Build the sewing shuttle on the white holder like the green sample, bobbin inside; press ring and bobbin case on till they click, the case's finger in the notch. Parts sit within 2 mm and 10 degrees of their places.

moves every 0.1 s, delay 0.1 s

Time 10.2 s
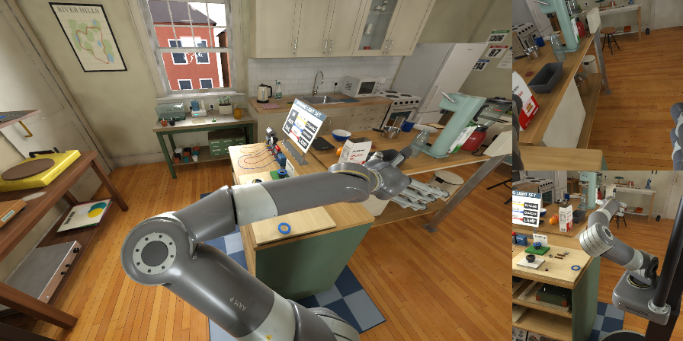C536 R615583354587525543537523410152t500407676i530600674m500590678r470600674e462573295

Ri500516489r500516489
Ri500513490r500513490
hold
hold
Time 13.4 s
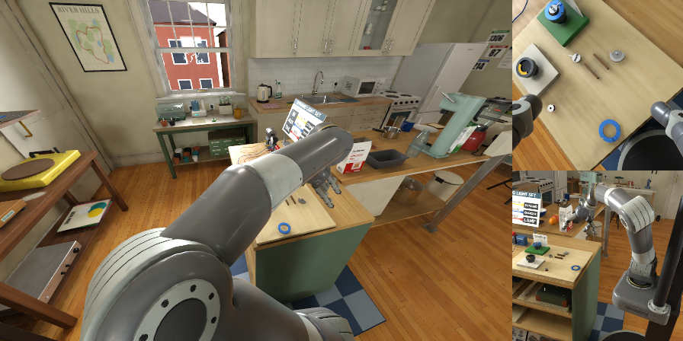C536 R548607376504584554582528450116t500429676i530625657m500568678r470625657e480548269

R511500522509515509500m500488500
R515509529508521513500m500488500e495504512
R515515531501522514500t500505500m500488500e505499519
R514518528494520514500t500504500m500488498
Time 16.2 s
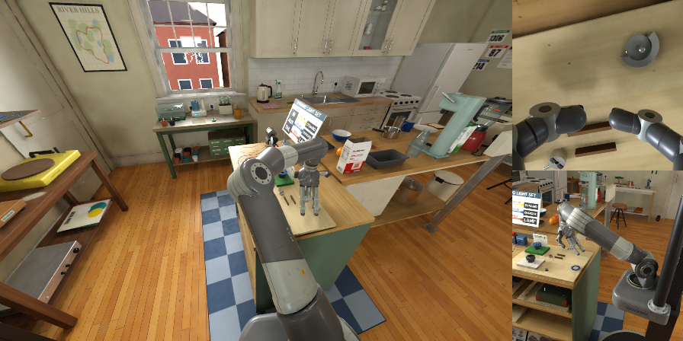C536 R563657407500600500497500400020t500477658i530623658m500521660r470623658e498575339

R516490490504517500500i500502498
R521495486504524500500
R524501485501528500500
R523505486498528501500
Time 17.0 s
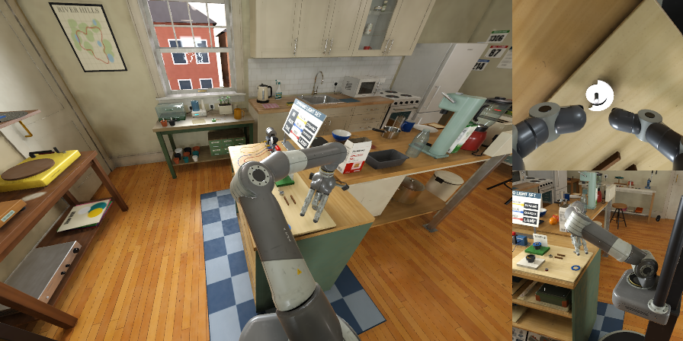C536 R578658396500600500443500418020t500477658i530623659m500521660r470624658e499580342

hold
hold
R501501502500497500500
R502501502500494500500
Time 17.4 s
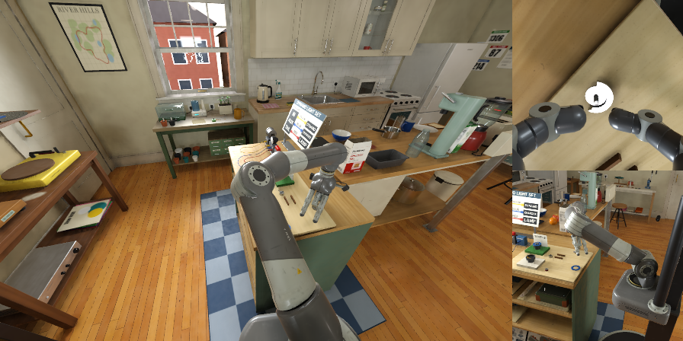C536 R578658396500600500443500418020t500477658i530623659m500521660r470624658e499580342

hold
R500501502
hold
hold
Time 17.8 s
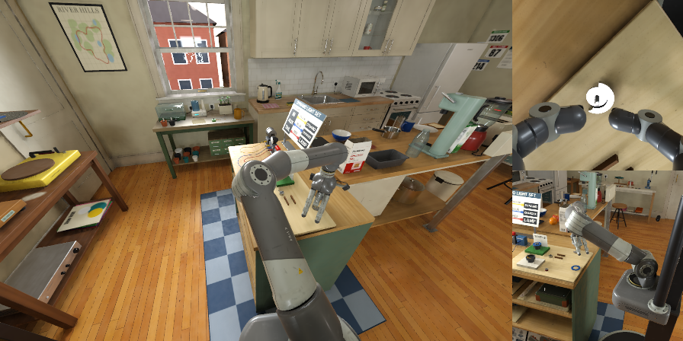C536 R578658396499600500447500415020t500477658i530623659m500521660r470624658e500579342

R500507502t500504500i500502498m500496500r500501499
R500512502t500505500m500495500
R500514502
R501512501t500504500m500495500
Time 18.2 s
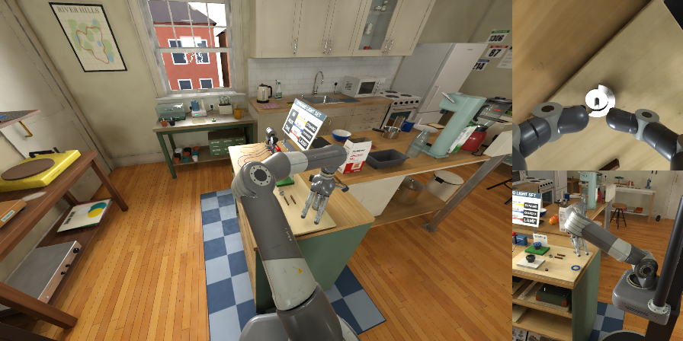C536 R578661397499600500446500416014t500480658i530622659m500517660r470623659e500580343

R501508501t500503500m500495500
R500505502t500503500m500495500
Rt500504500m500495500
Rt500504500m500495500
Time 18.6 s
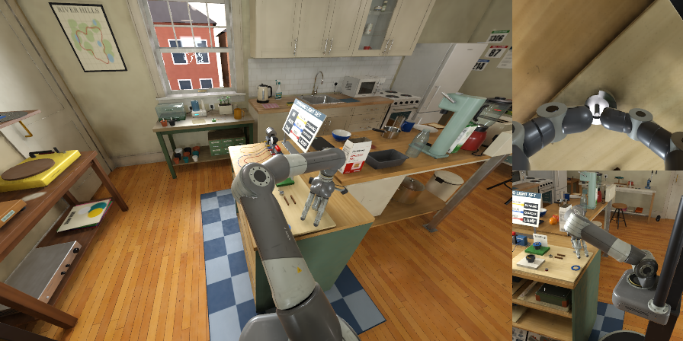C536 R578664397499600500446500416005t500483658i530622659m500512660r470623659e499582344

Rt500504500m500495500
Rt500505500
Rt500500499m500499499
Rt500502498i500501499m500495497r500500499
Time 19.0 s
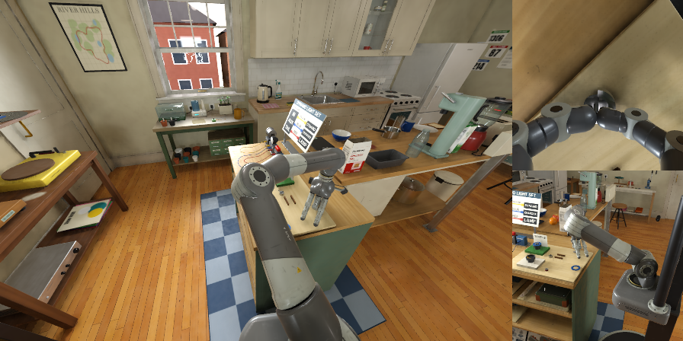C536 R578663397500600500447500416000t500487659i530622659m500509661r470623659e499582344

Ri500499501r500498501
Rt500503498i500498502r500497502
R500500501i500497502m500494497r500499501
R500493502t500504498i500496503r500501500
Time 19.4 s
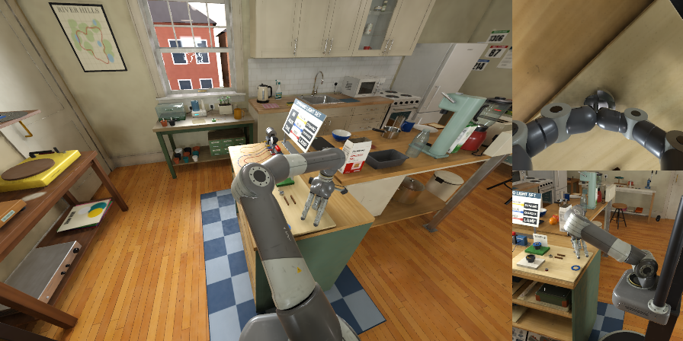C536 R578663397499600500447500416000t500487658i530620661m500508660r470616665e499582344

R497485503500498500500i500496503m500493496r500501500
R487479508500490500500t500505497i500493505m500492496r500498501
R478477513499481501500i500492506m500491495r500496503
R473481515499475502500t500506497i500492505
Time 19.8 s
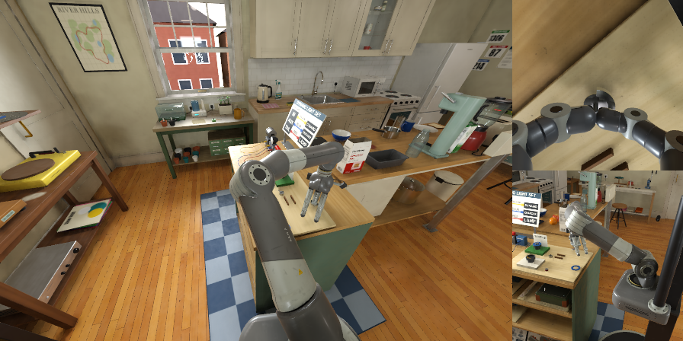C536 R574656399499600500456500410000t500487658i530614666m500508660r470614666e499578341

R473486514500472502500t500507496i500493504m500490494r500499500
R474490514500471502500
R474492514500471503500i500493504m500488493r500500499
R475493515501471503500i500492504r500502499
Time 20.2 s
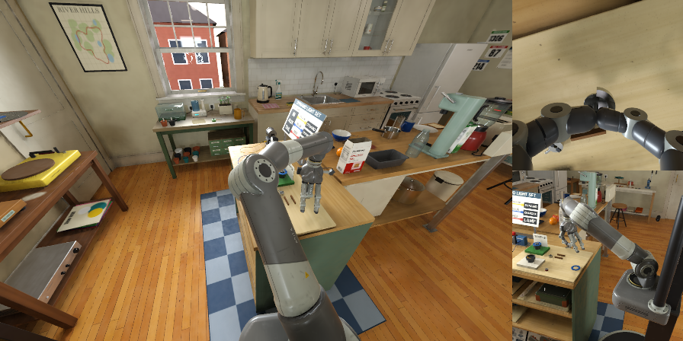C536 R562649404496600499499499400000t500487658i530606671m500508660r470606671e500570336

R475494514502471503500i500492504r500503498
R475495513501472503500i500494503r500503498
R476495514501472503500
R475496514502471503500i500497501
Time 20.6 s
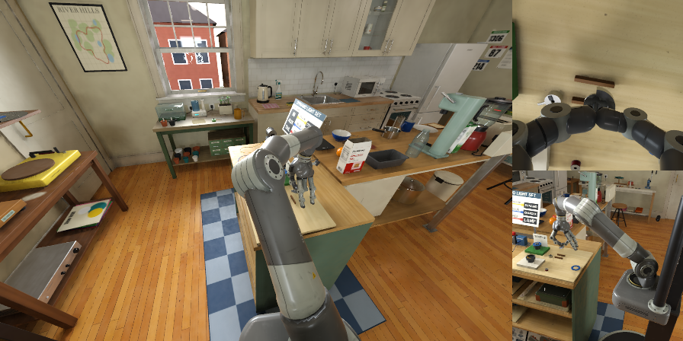C536 R551646409493600498543501410000t500487658i530597675m500508660r470605672e503565333

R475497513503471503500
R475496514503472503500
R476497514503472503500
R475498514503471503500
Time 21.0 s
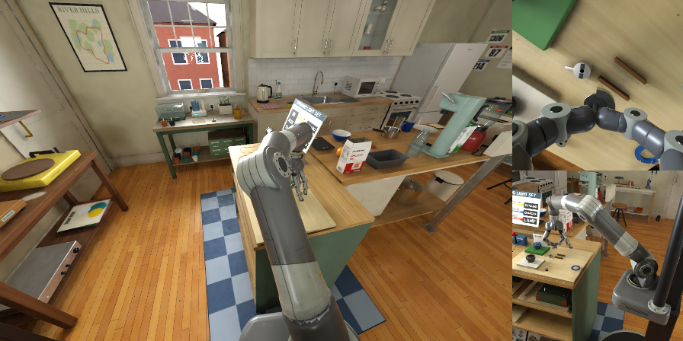C536 R539644415489599498578507438000t500487658i530595676m500508660r470605672e506562332

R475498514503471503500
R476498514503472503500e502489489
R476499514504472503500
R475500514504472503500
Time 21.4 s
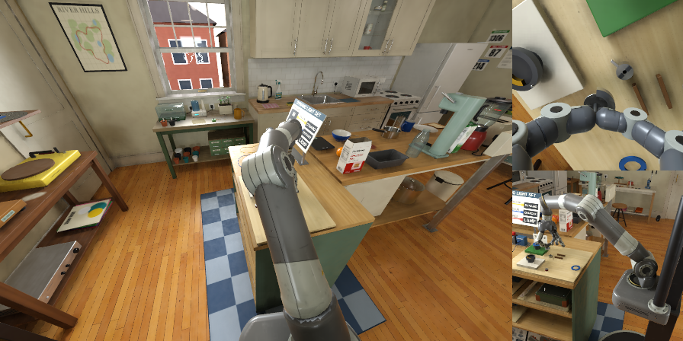C536 R528643420486599497597513479000t500487658i530595676m500508660r470605672e508562333

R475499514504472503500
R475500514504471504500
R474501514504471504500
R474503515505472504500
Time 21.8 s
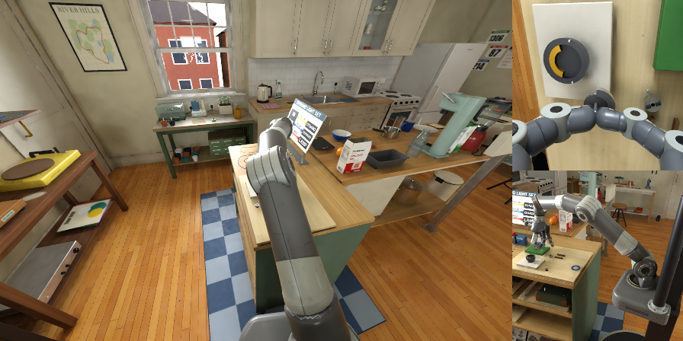C536 R517643425483598496595517524000t500487658i530595676m500508660r470605672e511564336

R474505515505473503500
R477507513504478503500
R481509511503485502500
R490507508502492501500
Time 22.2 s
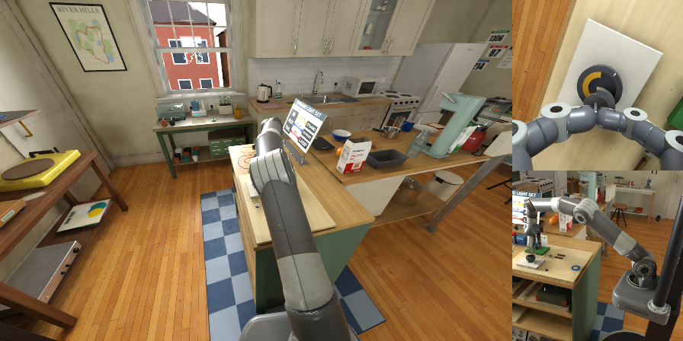C536 R506645430480598495579519559000t500487658i530595676m500508660r470605672e512568340

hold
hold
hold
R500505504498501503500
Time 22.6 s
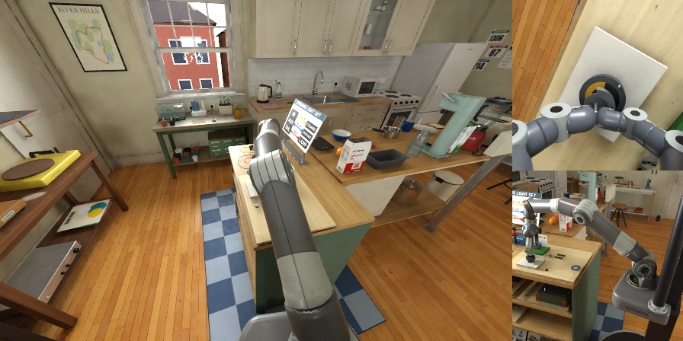C536 R504646431480598495576518563000t500487658i530595676m500508660r470605672e512569341

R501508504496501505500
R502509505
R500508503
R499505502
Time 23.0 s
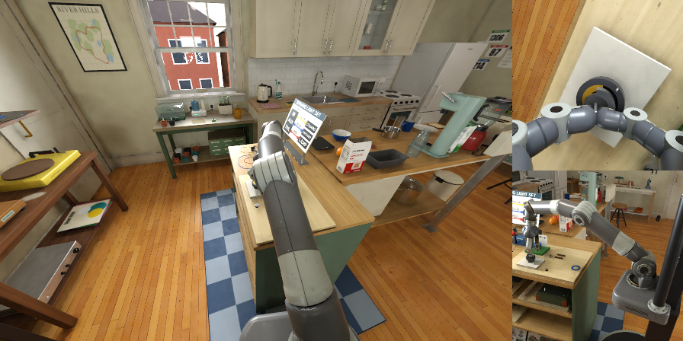C536 R504649431476597492575524561000t500487658i530595676m500508660r470605672e514572343

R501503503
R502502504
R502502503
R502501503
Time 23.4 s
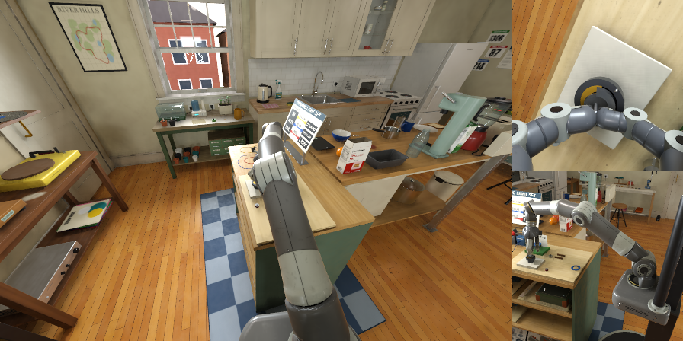C536 R505650431476597492575524561000t500487658i530595676m500508660r470605672e514572344

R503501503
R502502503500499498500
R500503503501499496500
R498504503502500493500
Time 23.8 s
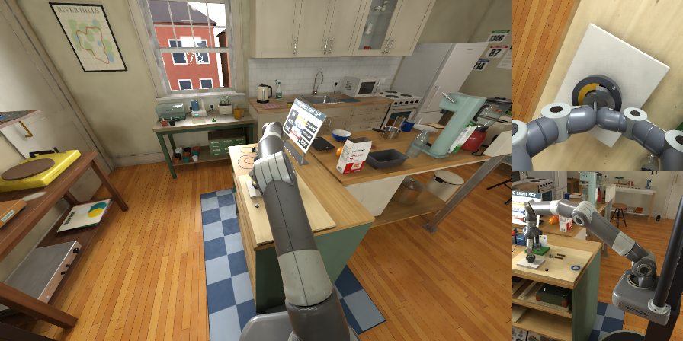C536 R505650431478597493575522562000t500487658i530595676m500508660r470605672e514572344

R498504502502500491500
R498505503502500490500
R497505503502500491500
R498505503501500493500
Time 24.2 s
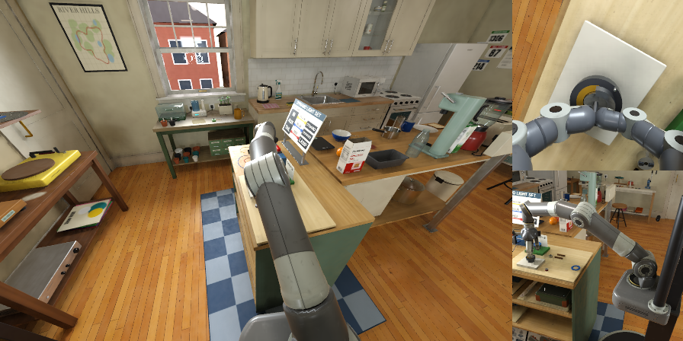C536 R505651431490599496577510562000t500486658i530595676m500507660r470605672e509572342

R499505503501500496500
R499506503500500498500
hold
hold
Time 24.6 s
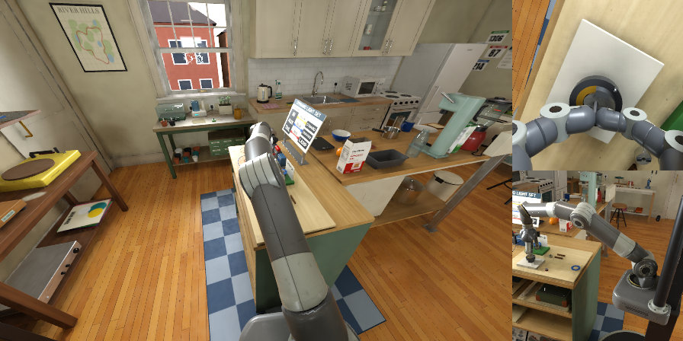C536 R504651431496600497578505563000t500486658i530595676m500507660r470605672e505572340

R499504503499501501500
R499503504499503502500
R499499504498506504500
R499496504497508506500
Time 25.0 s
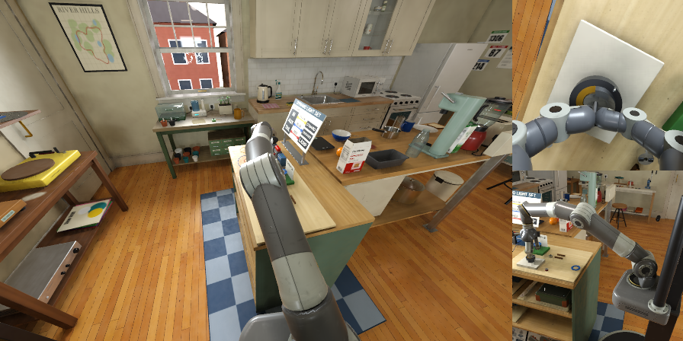C536 R504651431493600496580507560000t500486658i530595676m500507660r470605672e506572340

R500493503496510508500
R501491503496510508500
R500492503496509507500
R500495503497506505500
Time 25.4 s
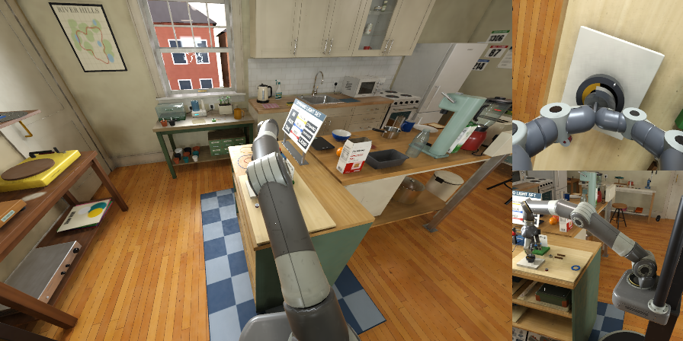C536 R504647431482598493586520547000t500486658i530595676m500507660r470605672e510572343

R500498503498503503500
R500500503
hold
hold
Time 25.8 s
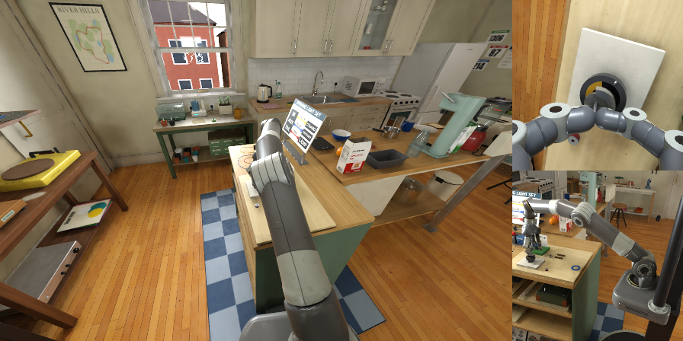C536 R504646431477597491587524542000t500486658i530595676m500507660r470605672e513573344

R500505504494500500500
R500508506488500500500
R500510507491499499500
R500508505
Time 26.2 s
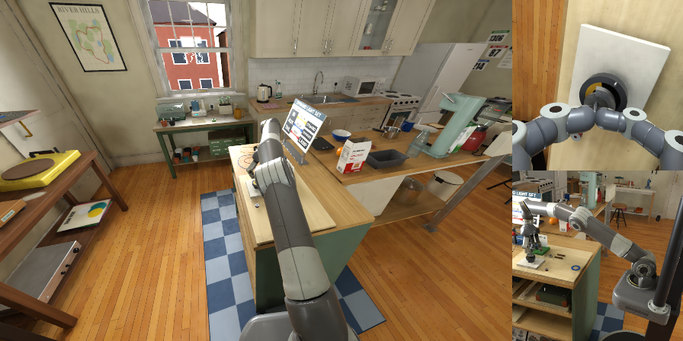C536 R504648431478596481587528540000t500486658i530595676m500507660r470605672e515580349

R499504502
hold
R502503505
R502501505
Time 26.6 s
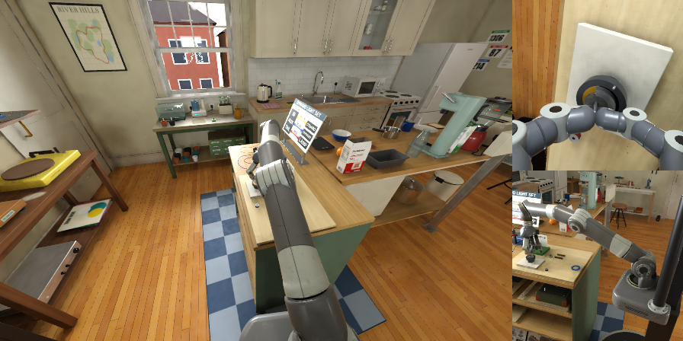C536 R504650431478596480587528540000t500486658i530595676m500507660r470605672e516583351

R503501505
hold
R501502504500500499500
R500502504501500496500
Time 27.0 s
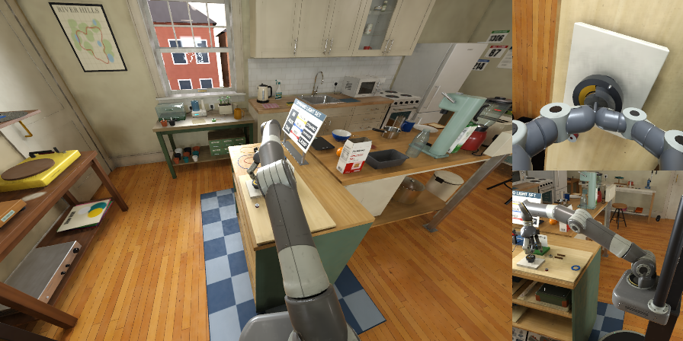C536 R505650432478596480587528540000t500486658i530595676m500507660r470605672e517584351

R499503504502500493500
R498504503502500490500
R498504503502500490500
R498504503502500491500e477481481
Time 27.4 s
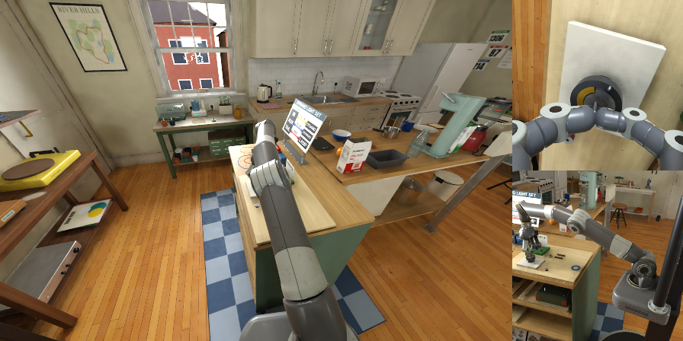C536 R505651432489598483590517541000t500486658i530595676m500507660r470605672e512583350

R498503503502500493500
R498503504501500496500
R499502504500500498500
hold
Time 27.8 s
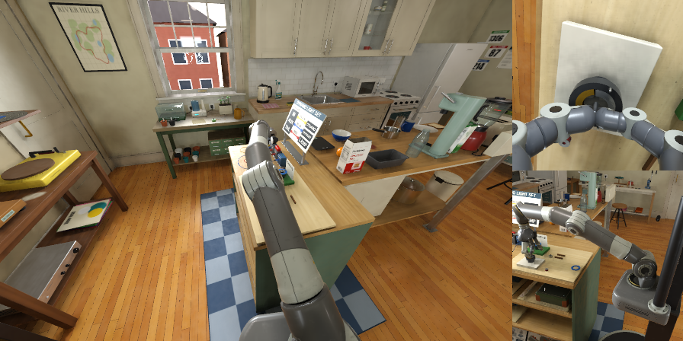C536 R504652432497599485591508541000t500486658i530595676m500507660r470605672e507583348

hold
Rt500504497m500495497r500501499
R499501504t500499500m500499500r500501500
Rt500498500m500501500
R499499503t500497500m500503500r500502499
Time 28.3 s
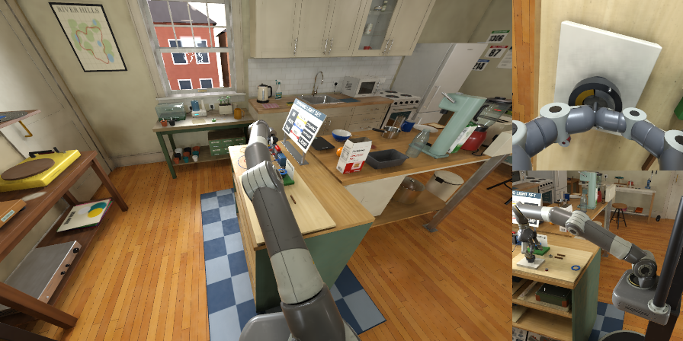C536 R504652432498599485591508541000t500485658i530595676m500507660r470604673e507583348

R499492499503501501500t500492500i500511495m500511500r500508495
R499486494507503501500t500487500i500517491m500517500r500513491
R500488489510505501500t500490499i500517490r500510493
R500496488513506502500t500493500i500516489r500508494
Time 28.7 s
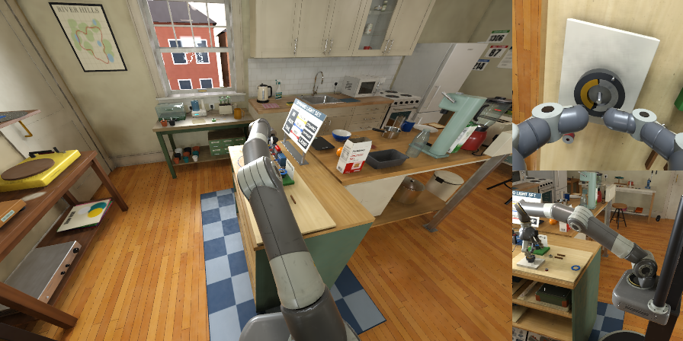C536 R504648429496600493592506539018t500477658i530607670m500519660r470613667e504576342

R500500487515506503500i500513490r500506495
R500500484514508502500t500499500i500510493r500506495
R500503473512514502500i500507495r500505496
R499509461509519503500r500505496
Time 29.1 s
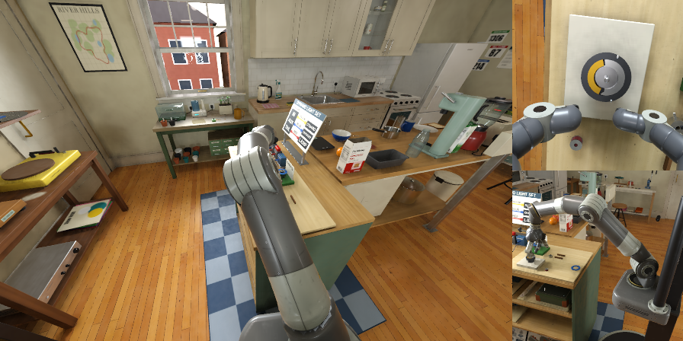C536 R504647422492599514596503528029t500473658i530622659m500525660r470620661e500558324

R499515456500521501500i500501499r500504496e505466447
R499521458489521498500r500503497
R499525471484516496500
R499524483485509496500i500502498
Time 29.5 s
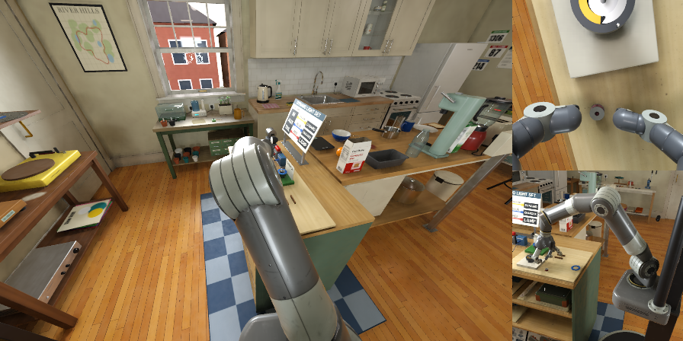C536 R503654403496599512600504497029t500473658i530623659m500525660r470624657e498548308

R500517493489504497500
R501508499i500503497
R500503501
hold
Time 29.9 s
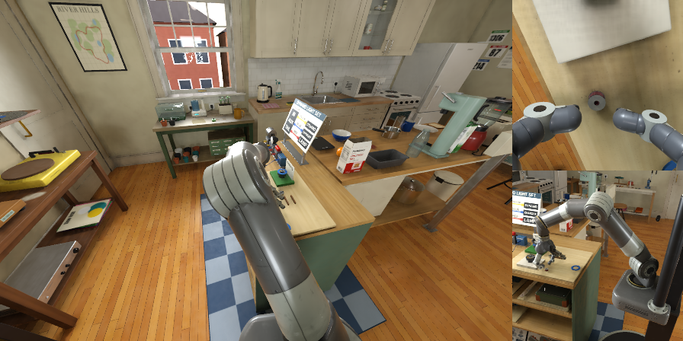C536 R504659398500600500600500490029t500473658i530622659m500525660r470625657e494553313

hold
Ri500504496
R500502502t500505500i500503497m500495500
R500507503
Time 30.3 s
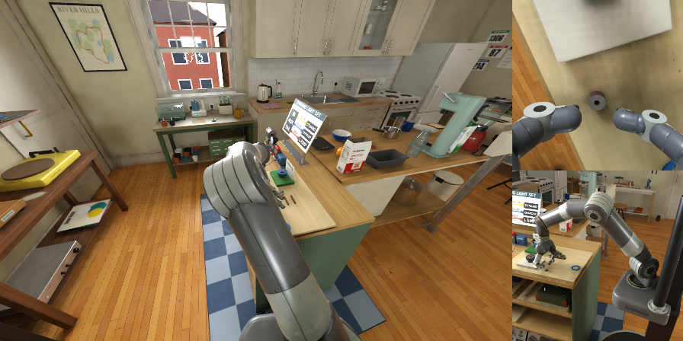C536 R504660399500600500600500491029t500473658i530622659m500525660r470625657e494554313

R501512503m500495500
R501512502t500503500i500503497m500495500
R500510502t500503500m500495500
R500508502t500503500m500495500
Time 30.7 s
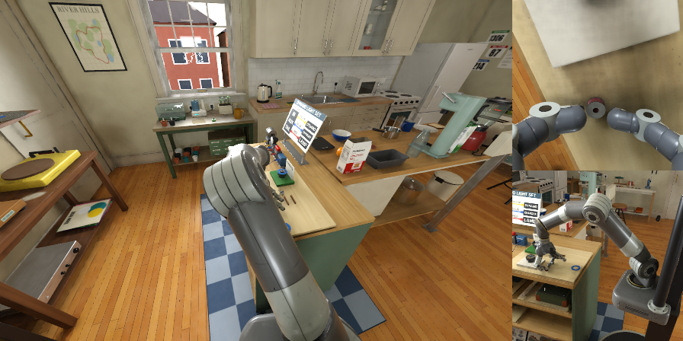C536 R504664399500600500600500491018t500477658i530621660m500519660r470625657e493555315

R500505502t500504500m500495500
Rt500504500m500495500
Rt500500499m500499499
R500502502t500501498i500502498m500496497r500496503
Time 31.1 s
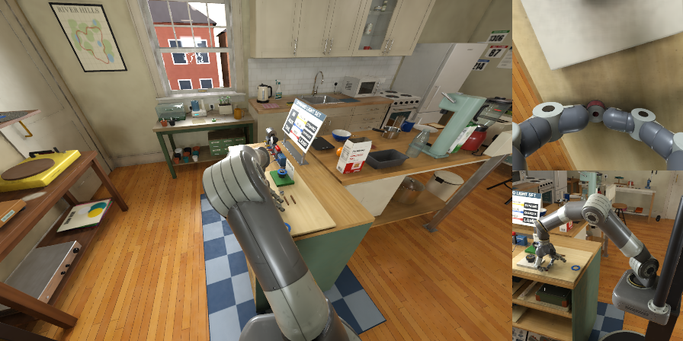C536 R504665399500600500600500491012t500480659i530621660m500515661r470625657e493556315

Rt500502498i500497502m500495497r500493506
Rt500503498i500495504m500495498r500493506
Ri500495504r500492506
Ri500497502r500492506
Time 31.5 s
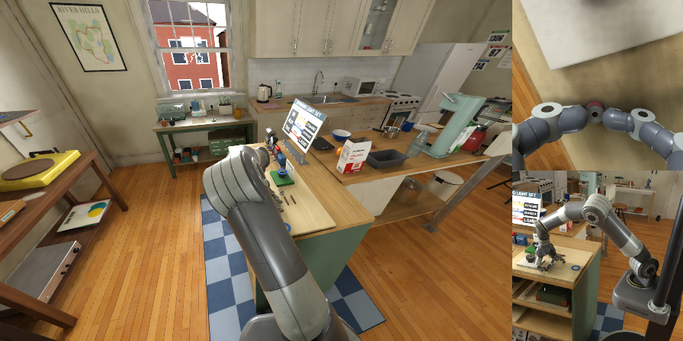C536 R504665399500600500600500491012t500479658i530614666m500515660r470618662e493556315

Rr500492506
R500499502r500492505
R500491502i500501499r500492505
R500480505
